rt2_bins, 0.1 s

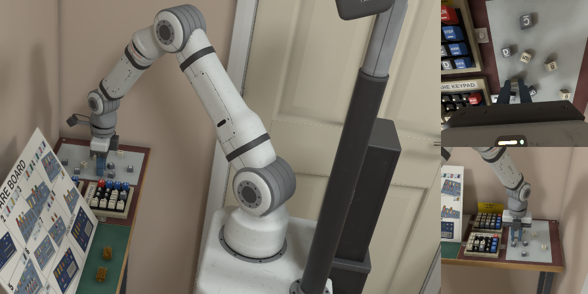R 517 -282 16, 0 0 -100, 11 -99 0, 17. Base. Camera 120 1109 977, 4 -86 -51, -98 -12 13

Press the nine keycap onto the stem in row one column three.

0 128 128 128 128 128 128 255 128 128 128
